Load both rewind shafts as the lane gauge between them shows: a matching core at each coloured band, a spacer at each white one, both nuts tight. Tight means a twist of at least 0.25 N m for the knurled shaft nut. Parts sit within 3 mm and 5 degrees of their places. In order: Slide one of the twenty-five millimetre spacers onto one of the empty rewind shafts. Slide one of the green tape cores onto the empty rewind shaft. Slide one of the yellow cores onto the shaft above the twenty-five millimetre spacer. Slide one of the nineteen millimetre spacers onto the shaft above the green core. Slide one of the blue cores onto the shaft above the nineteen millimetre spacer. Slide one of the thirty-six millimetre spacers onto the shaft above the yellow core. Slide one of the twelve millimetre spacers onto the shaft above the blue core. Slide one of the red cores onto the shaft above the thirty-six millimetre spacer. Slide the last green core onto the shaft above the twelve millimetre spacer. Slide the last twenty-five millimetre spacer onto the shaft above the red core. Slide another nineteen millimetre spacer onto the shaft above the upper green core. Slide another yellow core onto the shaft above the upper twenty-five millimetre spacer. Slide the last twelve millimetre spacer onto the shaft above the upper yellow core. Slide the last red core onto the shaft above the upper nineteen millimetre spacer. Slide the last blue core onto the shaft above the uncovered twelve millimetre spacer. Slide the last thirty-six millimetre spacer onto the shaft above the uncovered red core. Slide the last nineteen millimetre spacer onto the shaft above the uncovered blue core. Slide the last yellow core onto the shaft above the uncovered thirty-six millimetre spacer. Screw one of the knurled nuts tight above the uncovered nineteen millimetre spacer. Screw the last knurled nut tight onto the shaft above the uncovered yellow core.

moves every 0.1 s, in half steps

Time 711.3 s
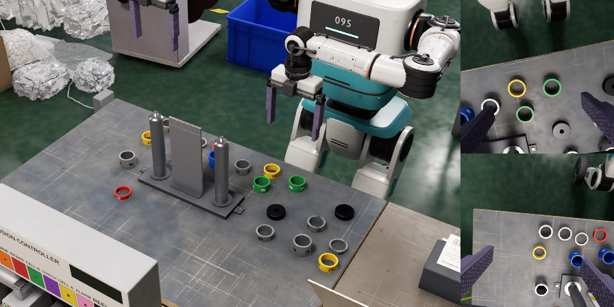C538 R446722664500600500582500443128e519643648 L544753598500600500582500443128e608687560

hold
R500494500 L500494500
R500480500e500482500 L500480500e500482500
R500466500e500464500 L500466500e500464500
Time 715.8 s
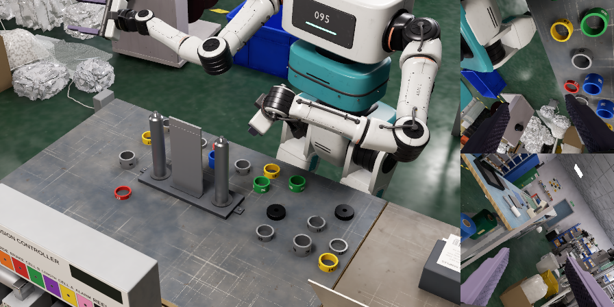C538 R375724712407509537516421559083e490716634 L524748603490568573433549445083e602715538

R507508474578462471495 L502512501505530550495
R512512472581462470500 L500512500503530551500
R517514468580462472495 L499514497498528551495
R519516467580464472500 L499518497493526553500
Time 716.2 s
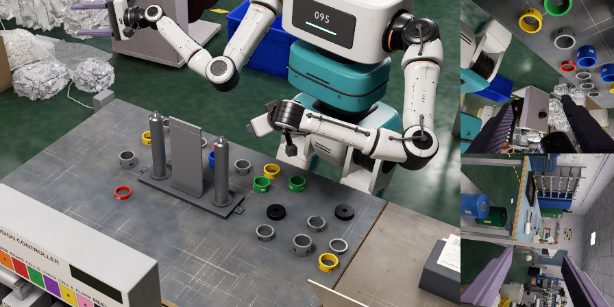C538 R378726706402515516485401500073e495736644 L523751603481562576409517463073e608722540

R525518466581464474495 L499520497488526553495
R530520464581462474500 L498520495487526552500
R531522462581462474494 L498522495483526550494
R534524461582462477500 L498524495479524550500
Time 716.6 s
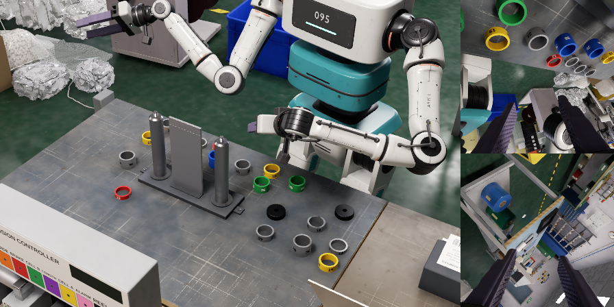C538 R385731697404529502476426437062e500750658 L523755602472561574404476483062e615728542

R536528460581460479500e520542565 L497526492475522548500e529508501
R539530459581458479500 L497526492473522547500
R542532459581458479500 L498526490468524544500
R545536458578456480500 L497526489466524543500
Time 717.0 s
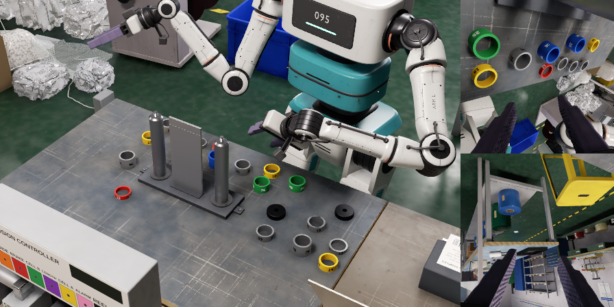C538 R394738688411546496496483402062e505759673 L523761600462565566418443509062e621730542

R547540457578454480500 L497528489464522540500
R548542455578452480500 L497530489463522537500
R549544458577450482500 L497530489459522535500
R551546459575450482500 L496532487457522534500
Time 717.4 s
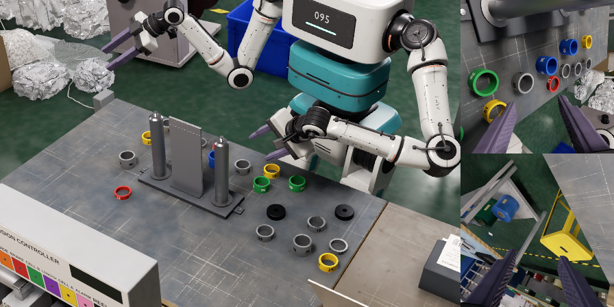C538 R406748679421561498533540414062e508762689 L522768597453571552441430541062e625731543

R553548460574448484500 L496530487457524532500
R553550462574446484500 L496530487456522529500
R554552465574444484500 L496530487452520527500
R556552466573442486500 L498532487451520524500
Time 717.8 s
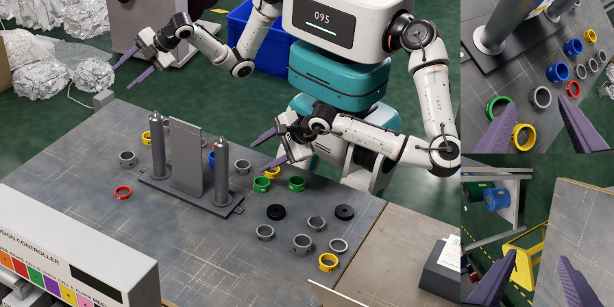C538 R418759671428569504565569469062e508761705 L521775594444575535466441573062e628731544

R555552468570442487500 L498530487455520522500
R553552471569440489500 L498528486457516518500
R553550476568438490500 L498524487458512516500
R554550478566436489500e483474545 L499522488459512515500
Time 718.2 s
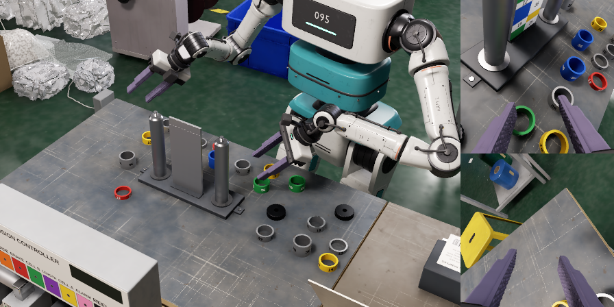C538 R429769665430571509570564531062e505756718 L521780592438576519482462591062e630733545

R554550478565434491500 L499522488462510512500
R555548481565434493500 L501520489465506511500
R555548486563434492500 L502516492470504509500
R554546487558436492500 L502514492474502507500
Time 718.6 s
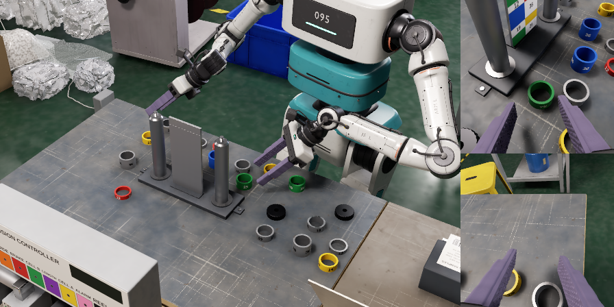C538 R441780661429570510541529586062e500750727 L521785590432573503490487599062e631737548

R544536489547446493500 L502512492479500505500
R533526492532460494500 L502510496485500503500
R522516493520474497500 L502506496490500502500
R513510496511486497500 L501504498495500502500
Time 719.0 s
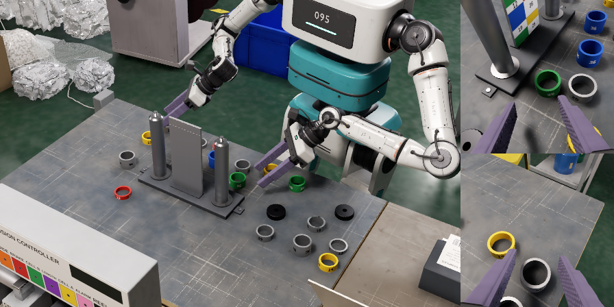C538 R449786660429570506510501600062e496746730 L521787589430571494490499600062e631740551

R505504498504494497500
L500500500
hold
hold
